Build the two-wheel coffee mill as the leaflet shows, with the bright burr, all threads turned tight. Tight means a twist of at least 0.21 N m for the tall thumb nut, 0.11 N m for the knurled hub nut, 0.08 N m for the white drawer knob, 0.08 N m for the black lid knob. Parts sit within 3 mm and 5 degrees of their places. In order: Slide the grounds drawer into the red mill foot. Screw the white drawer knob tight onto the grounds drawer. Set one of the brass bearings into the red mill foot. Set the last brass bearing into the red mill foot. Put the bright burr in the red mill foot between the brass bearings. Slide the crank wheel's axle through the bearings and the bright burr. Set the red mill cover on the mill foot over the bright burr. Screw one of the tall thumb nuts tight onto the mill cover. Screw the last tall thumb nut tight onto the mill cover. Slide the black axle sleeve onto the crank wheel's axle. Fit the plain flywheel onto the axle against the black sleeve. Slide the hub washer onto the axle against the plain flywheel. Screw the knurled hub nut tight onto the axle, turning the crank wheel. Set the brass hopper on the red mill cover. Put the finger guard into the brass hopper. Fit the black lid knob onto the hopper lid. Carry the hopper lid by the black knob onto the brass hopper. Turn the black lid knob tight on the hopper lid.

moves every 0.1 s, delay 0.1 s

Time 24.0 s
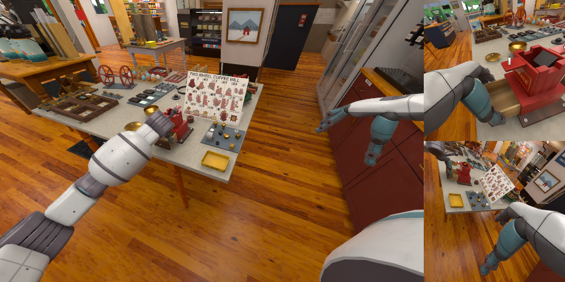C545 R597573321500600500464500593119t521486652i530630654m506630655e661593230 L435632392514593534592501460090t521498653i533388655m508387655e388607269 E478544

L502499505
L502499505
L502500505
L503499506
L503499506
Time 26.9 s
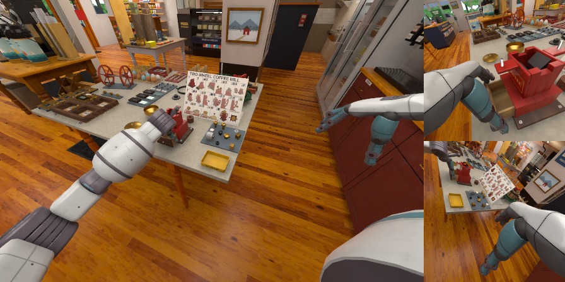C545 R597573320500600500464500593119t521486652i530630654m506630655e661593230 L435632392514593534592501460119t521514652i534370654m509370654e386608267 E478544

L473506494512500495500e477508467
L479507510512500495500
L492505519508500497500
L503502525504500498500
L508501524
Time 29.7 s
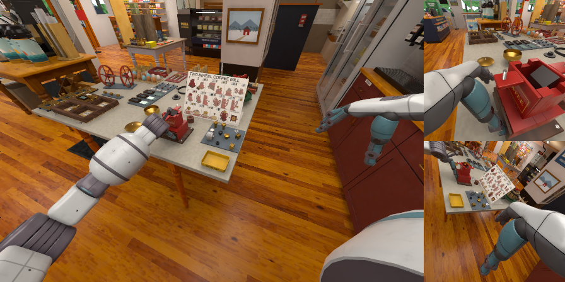C545 R597573321500600500464500593119t521486652i530630654m506630655e661593231 L431634405521586547591500458119t516515651i534370654m509370654e388609268 E478544

Lt510498501
Lt509498501
hold
Lt510498501
hold
Lt510497501
Lt510497501
Lt511495501
hold
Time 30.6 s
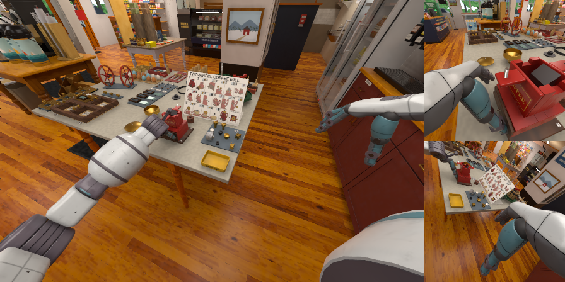C545 R597573321500600500464500593119t521486652i530630654m506630655e661593231 L431635404521586547591501458119t520514651i534370654m509370654e388609268 E478544

Ri501500500
Ri502500500m501500500 Lt511497501
Ri503500500m503500500 Lt512498501
hold
hold
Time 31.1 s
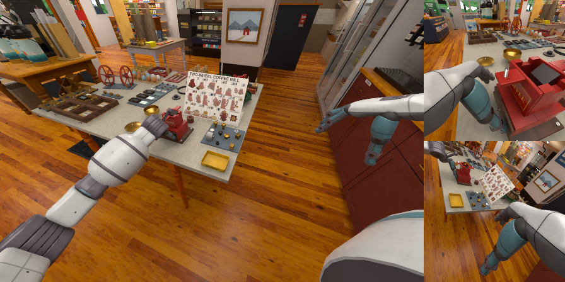C545 R597573321500600500464500593119t521486652i532629654m508630655e661593231 L431635404521586547591501458119t520512651i534370654m509370654e388609268 E478544

Rm501500500
Ri501500500 Lt511496501
hold
Lt510496501
hold
Lt509497500
Lt508497500
hold
Lt505497501
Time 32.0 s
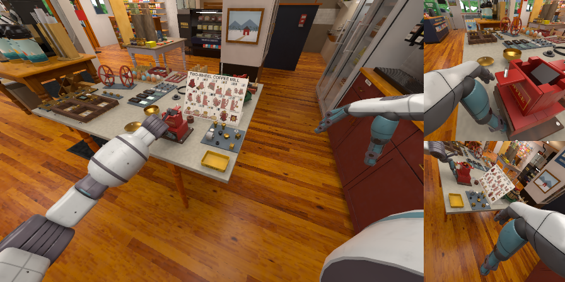C545 R597573321500600500464500593119t521486652i534629654m509630655e661593231 L432635404521586547591501458119t519511651i534370654m509370654e388609268 E478544

Lt504497501
Lt507497501
Lt505497501
Lt508497501
hold
Lt507498501
Lt508498501
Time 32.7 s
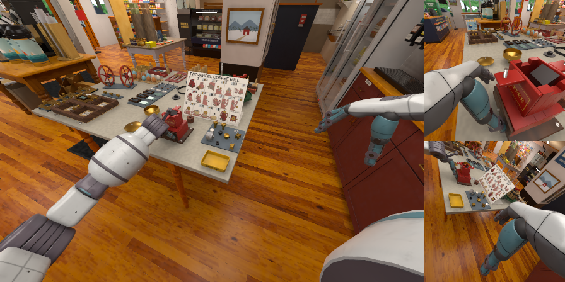C545 R597573321500600500464500593119t521486652i534629654m509630655e661593231 L432634404521586547591500458119t518511651i534370654m509370654e388609268 E478544

Lt508497501
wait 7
R500501501
R499501503
R497502504500499501500
R496502506500499502500e498504506
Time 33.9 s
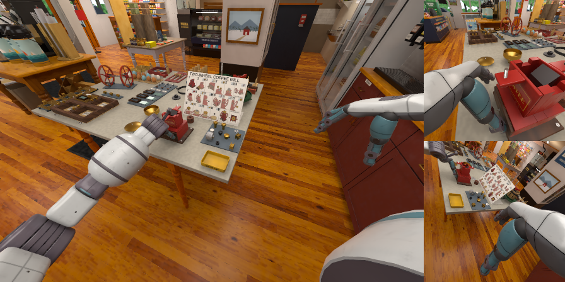C545 R596573321500600500464500593119t521486652i534629654m509630655e661593231 L432634404521586547591500458119t519511651i534370654m509370654e388609268 E478544

R495503508500499502500e497506508
R494503510500499503500e496507510
R491504511500499503500e497505510 L500500502
R490505512500499503500e497506511
R488505514500498503500e496506514
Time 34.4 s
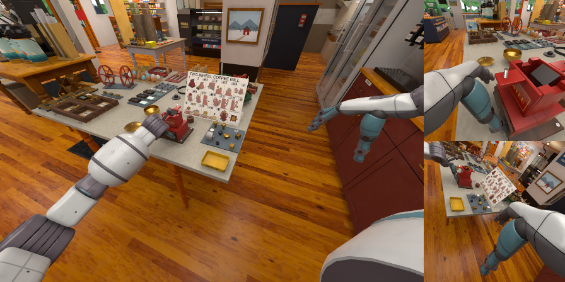C545 R592575326495600500462498593119t521486652i534629654m509630655e659596236 L431634404521586547591500458119t519511651i534370654m509370654e388609268 E478544

R487506516500498504500e495507515
R486506517500498505500e494508516
R484507518499498505500e494508518
R482506519500497505500e493508520
R480507520500497505500e492508520
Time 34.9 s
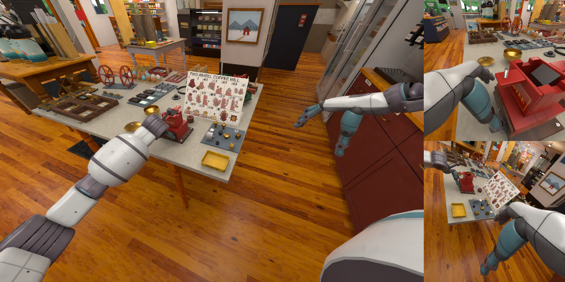C545 R585577334488599499459496591119t521486652i534629654m509630655e657599245 L431634404521586547591500458119t519511651i534370654m509370654e388609268 E478544

R479508521500497505500e492508521
R477507522500497504500e491507523
R476508522500497504500e491506524
R474507522500496504500e491506524
R473508523500496505500e490506525
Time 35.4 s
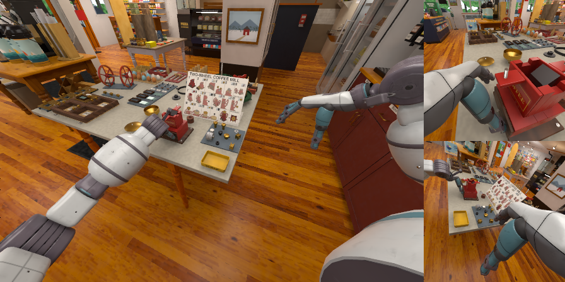C545 R573581345481598497454494588119t521486652i534629654m509630655e653602257 L431634404521586547591500458119t519511651i534370654m509370654e388609268 E478544

R472507523500497504500e489504526 Lt507497501
R470509523500497504500e489503526
R469508523500497503500e489502527
R468509523500496503500e488501528
R468508522500496502500e488500527
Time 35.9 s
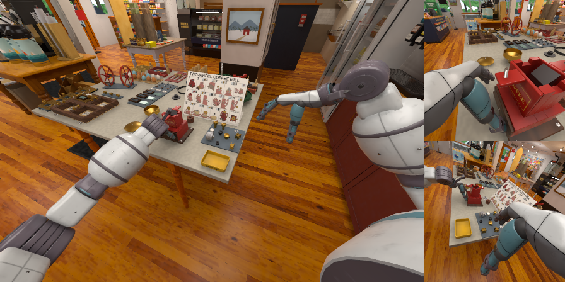C545 R560584355477597495450492586119t521486652i534629654m509630655e650602268 L431634404521586547591500458119t519511651i534370654m509370654e388609268 E478544

R468509521500497502500e488499526
R468509521500497502500e489498526
R468510520500497501500e489497526
R469510520500497501500e490494525
R470510519501498500500e490493523
